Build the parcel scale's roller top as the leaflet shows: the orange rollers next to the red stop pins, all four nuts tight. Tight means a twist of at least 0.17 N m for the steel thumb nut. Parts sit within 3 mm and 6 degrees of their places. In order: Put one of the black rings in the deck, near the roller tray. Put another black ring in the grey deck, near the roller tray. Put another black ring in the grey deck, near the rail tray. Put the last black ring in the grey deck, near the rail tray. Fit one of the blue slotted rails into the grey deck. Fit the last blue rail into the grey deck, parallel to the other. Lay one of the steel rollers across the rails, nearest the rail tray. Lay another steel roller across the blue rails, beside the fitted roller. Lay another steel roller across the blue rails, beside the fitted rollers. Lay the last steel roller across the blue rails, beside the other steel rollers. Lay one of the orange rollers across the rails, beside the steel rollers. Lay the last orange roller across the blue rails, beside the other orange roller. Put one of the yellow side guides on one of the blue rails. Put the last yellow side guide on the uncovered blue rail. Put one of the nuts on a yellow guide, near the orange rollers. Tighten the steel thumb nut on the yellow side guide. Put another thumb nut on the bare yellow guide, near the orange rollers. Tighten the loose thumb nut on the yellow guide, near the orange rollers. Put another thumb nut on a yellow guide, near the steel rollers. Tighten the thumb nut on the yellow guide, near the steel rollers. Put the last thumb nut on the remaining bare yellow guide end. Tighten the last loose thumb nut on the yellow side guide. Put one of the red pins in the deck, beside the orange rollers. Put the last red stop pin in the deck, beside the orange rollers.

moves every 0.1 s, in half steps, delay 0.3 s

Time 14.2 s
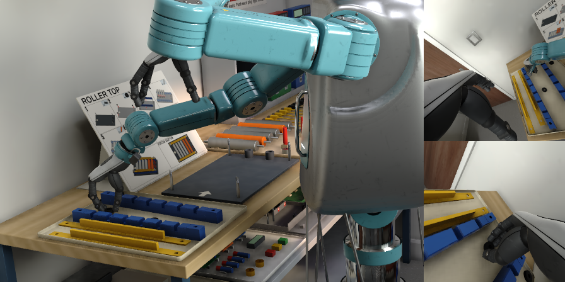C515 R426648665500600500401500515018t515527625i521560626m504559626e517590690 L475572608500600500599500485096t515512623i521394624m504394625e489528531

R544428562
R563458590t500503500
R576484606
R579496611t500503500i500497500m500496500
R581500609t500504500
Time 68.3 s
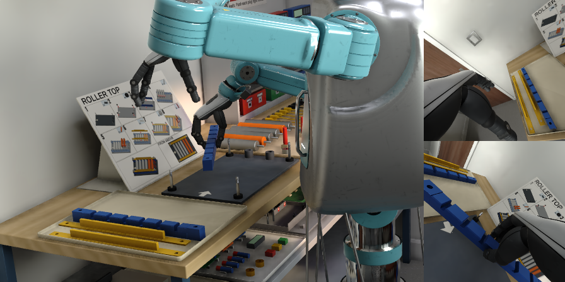C515 R491627716500600500401500511019t515529624i521562625m504563625e583600727 L475572608500600500599500485096t515512623i521394624m504394625e489528531

R484500535502530499500
R485500537502524499500
R483498541500518500500
R482500542500512500500
R482504542
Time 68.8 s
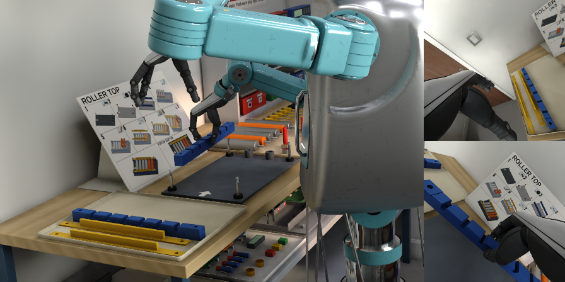C515 R488627725500600500408500539019t515529624i521562625m504563625e578603724 L475572608500600500599500485096t515512623i521394624m504394625e489528531

R487506530
R494502515
hold
R502498499501500502500
R502498499
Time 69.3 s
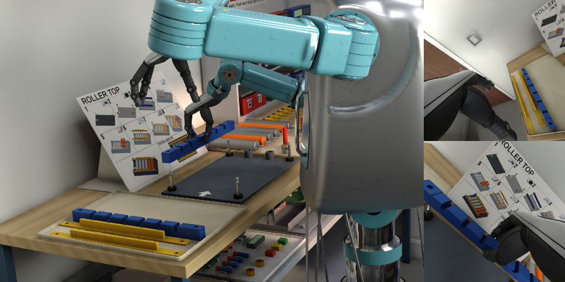C515 R484628735500600500412501548019t515529624i521562625m504563625e574602725 L475572608500600500599500485096t515512623i521394624m504394625e489528531

hold
R500500500
R500510500
R501520502500498500500
R501524502t501517495
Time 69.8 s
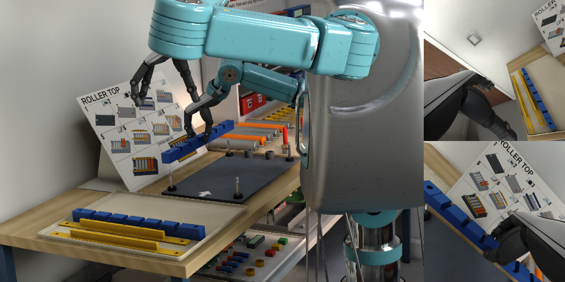C515 R484628735500600500412500548019t515529624i521562625m504563625e574603725 L475572608500600500599500485096t515512623i521394624m504394625e489528531

R500522500
R500514500
R500508500
R500506500
R500506500
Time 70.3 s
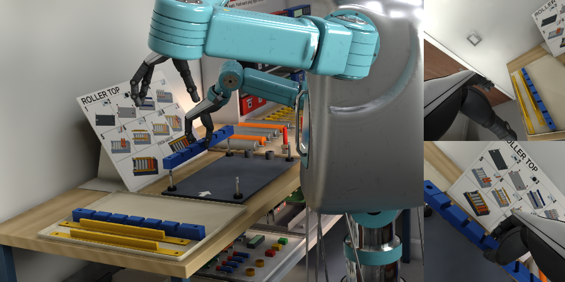C515 R484633735500600500412500547019t515529624i521562625m504563625e576604724 L475572608500600500599500485096t515512623i521394624m504394625e489528531

R500506500
R500510500499500498500
hold
hold
R502502499
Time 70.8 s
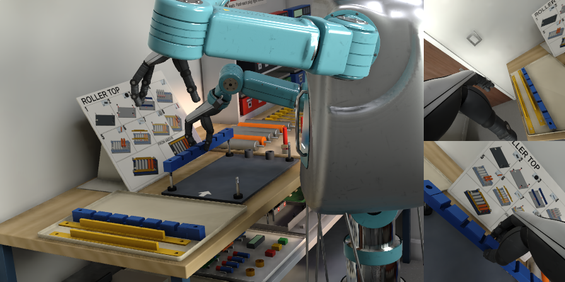C515 R484634736499600500412499547019t515529624i521562625m504563625e576604723 L475572608500600500599500485096t515512623i521394624m504394625e489528531

R502494499
R500494500500502500500
hold
R500500500
R500504500
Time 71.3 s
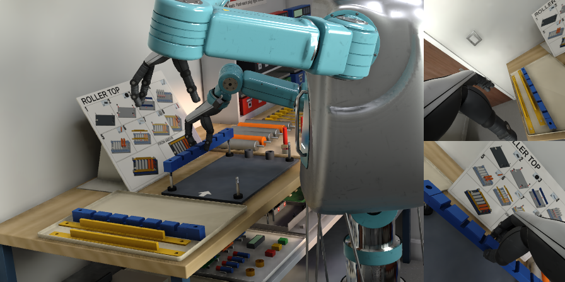C515 R484634735500600500412501547019t515529624i521562625m504563625e576604724 L475572608500600500599500485096t515512623i521394624m504394625e489528531

R500506500
R500506500
R500508500
R500512500
hold
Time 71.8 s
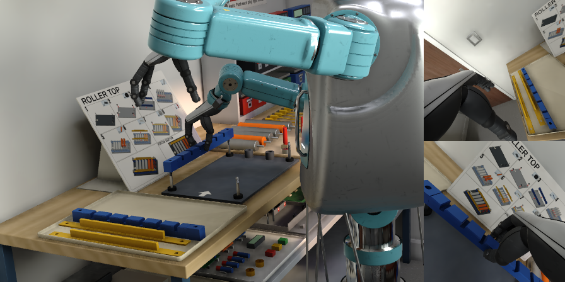C515 R484634736500600500412500548019t515529624i521562625m504563625e576604723 L475572608500600500599500485096t515512623i521394624m504394625e489528531

hold
hold
R502498499
R502482499500500500500
R500468500
R500460500501500504500
